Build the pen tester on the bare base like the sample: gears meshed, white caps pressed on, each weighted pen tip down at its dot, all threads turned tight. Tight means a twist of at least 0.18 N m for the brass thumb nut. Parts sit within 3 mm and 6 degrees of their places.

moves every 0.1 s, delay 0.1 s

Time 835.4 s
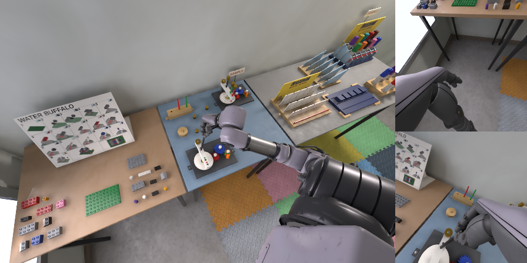C560 R511661340481596478461514591001t515538625i521553626m505555625r488541560l473539555e603635295 L478700163554584503579451463096t515512623i526395624m505394625r484394622l460398603e525611102 E447560

R494502489511500496500
R493501485514500494500
R492502483516500493500
R493506483516500492500
R495514486513500493500
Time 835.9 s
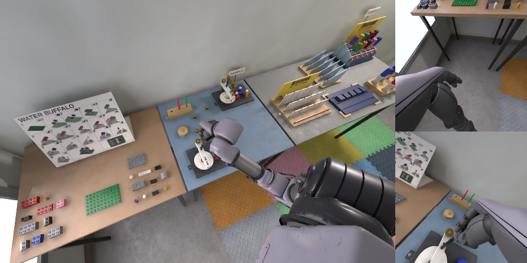C560 R508663335488599498462497592001t515538625i521553626m505555625r488541560l473539555e577653263 L478700163554584503579451463096t515512623i526395624m505394625r484394622l460398603e525611102 E447560

R497522491508500495500
R499522497504500498500
R500515500
hold
R500502500
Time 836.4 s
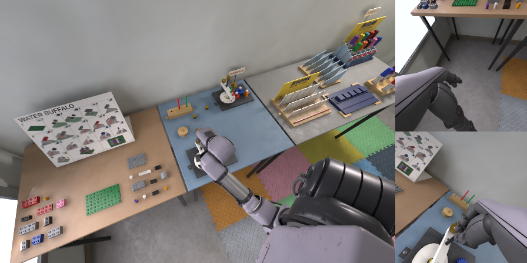C560 R507671332494599509461490592001t515538625i521553626m505555625r488541560l473539555e573653250 L478700163554584503579451463096t515512623i526395624m505394625r484394622l460398603e525611102 E447560

hold
hold
Rt500504499i500498499m500499500
Rt500501500i500499500
Rt500499500i500501500m500501500
